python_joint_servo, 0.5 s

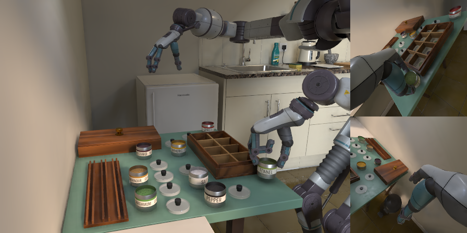R joints 83 81 -49 115 80 -62 14, 660 -417 1053, 1 0 -100, 94 34 1, 119, tips 21 -14 152, 30 130 154, 6 130 155. L joints 41 62 -36 140 39 -67 32, 497 184 843, 1 0 -100, -87 50 -1, 30, tips 21 -21 153, 22 -89 155, 9 -54 86. Torso joints 442. Base. Camera 940 857 1196, -23 -93 -28, -97 25 -1
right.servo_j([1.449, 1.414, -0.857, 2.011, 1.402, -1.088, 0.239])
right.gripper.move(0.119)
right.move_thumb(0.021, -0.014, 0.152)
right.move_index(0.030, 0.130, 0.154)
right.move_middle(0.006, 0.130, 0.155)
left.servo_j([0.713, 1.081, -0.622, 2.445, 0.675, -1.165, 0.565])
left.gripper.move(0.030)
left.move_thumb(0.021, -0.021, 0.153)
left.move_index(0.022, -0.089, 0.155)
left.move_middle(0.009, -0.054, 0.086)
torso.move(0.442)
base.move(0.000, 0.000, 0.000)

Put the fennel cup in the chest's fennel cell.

right.servo_j([1.447, 1.413, -0.859, 2.009, 1.401, -1.086, 0.238])
left.servo_j([0.908, 0.985, -0.659, 2.444, 0.834, -1.288, 0.452])
left.gripper.move(0.015)
left.move_thumb(0.022, -0.032, 0.152)
left.move_index(0.023, -0.078, 0.153)
left.move_middle(0.009, -0.054, 0.079)
torso.move(0.443)
